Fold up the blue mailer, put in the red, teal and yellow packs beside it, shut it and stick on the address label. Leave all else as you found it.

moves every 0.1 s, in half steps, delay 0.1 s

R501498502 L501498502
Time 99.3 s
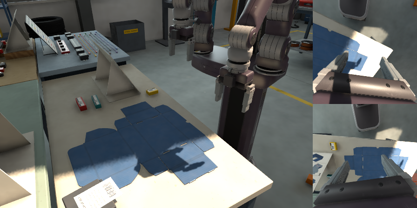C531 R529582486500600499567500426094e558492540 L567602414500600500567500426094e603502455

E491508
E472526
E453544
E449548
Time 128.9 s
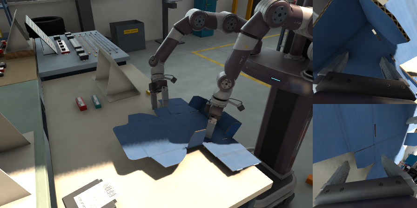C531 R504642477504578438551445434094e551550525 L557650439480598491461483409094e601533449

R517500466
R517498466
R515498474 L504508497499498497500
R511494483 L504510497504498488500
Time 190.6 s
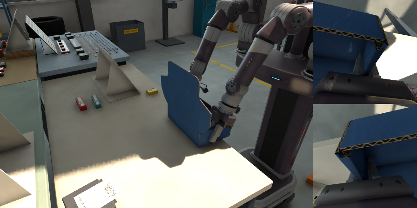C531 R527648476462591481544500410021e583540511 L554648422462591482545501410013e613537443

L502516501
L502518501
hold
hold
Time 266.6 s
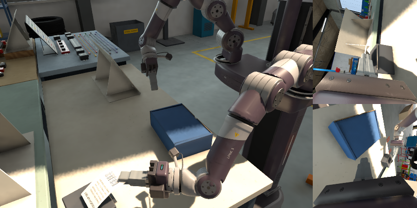C531 R499610464512570429511428431000e534515509 L476620354401505514505600500000e571569378

L513456500
L504484500
hold
hold
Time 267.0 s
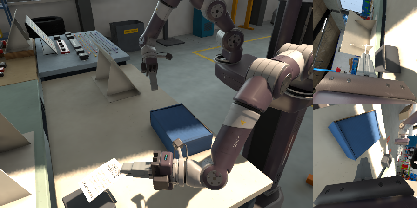C531 R499610464512570429511428431000e534515509 L478612354401505514505600500000e572560377

L520466535501502498500
L540436567503504495500
L546422582504506493500
L545424583504508493500
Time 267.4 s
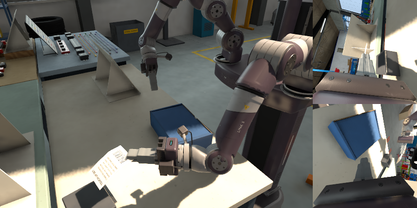C531 R499610464512570429511428431000e534515509 L484604363401507515508600501000e573549380

L543426583504508493500
L543426583504508493500
L544426581504508493500
L546424582504508493500
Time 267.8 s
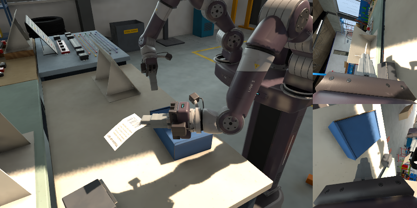C531 R499610464512570429511428431000e534515509 L493589380403512520513599503000e579526390

L547426584505508494500
L548430587506508492500
L550440588505508491500
L556450589504508493500
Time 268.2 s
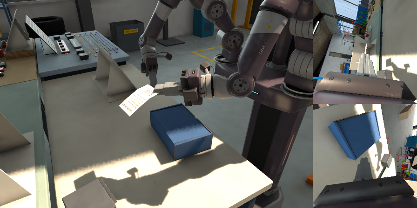C531 R499610465512570429511428431000e534515509 L503574398404517524519598506000e590509402

L563470592504508493500
L568492595504508493500
L571508594505508494500
L572520593505508494500
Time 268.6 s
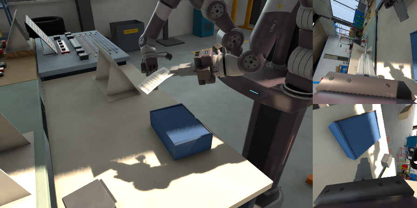C531 R499610465512570429511428431000e534515509 L516569418407521529524597508000e602499414

Re498500499 L570534587505508491500e528502532
Re496500498 L565548580505510491500e515516528
L551572564505510491500
L533596546505508491500
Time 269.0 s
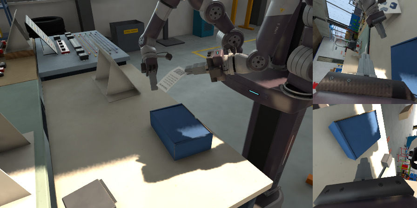C531 R499610465512570429511428431000e533515509 L529578436410525534530595510000e608499422

L517612529505508491500
L505614516504506493500
L504614511504506493500
L504606509504506493500
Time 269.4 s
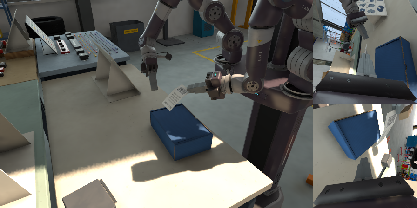C531 R499610464512570429511428431000e533515509 L532602442413529540536592511000e588514420

L504566504503504495500
hold
hold
hold
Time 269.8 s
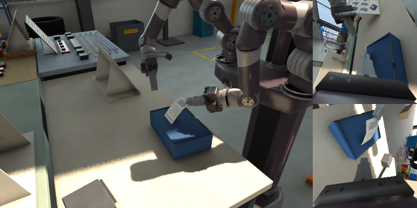C531 R499610465512570429511428431000e533514509 L532614443415531542539591512000e577528417

hold
hold
L501500498
hold
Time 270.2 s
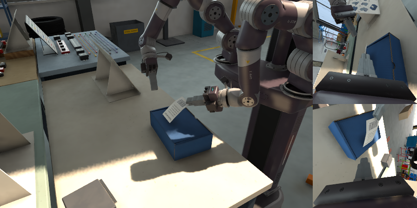C531 R499610465512570429511428431000e533515509 L532614443415531542539591512000e577527417

hold
L503498499
hold
hold
R515510470 L501518494
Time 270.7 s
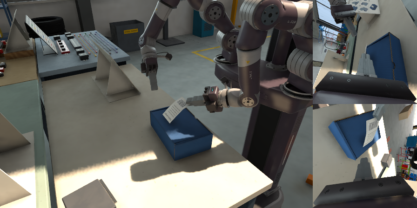C531 R499610465512570429511428431000e533515509 L532614442415531542539591512000e577527417

R529524443 L500536487
R535530430 L504540488
R535528430 L507534495
R536528433 L509532500
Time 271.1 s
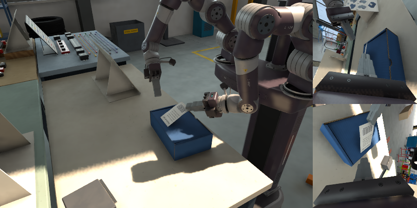C531 R503614455512570429511428431000e533516503 L532620441415531542539591512000e574534415

R533530434499498502500 L507528504
R533532436 L505516503
R529534443
R521540463 L503500499
